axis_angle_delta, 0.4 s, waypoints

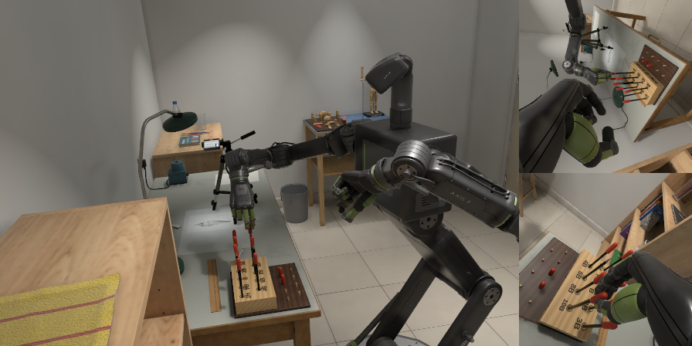R 478 -158 212, -1 0 -100, 22 98 0, 4, tips 15 36 124, 24 55 126, 6 54 125, -10 43 56, -22 42 51. L 373 262 401, 65 -18 -74, 28 96 2, 10, tips 18 -29 106, 18 -64 108, 7 -44 74, -10 -40 66, -21 -39 60. Base. Camera 788 1033 837, -27 -90 -34, -94 32 -8

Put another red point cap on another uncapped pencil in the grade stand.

right position: 0.0 0.0 -1.1; gripper: 0.0; thumb: 0.0 1.1 -0.4; index: -0.1 -0.6 -0.2; middle: 0.0 -0.6 -0.2; ring: 0.0 0.0 0.0; little: 0.1 -0.1 0.1
left position: 0.0 0.0 0.0; gripper: 1.0; thumb: 0.0 0.0 0.0; index: 0.0 0.0 0.0; middle: 0.0 0.1 0.0; ring: 0.0 0.0 0.0; little: 0.0 0.0 0.0
base: 0.0 0.0 0.0
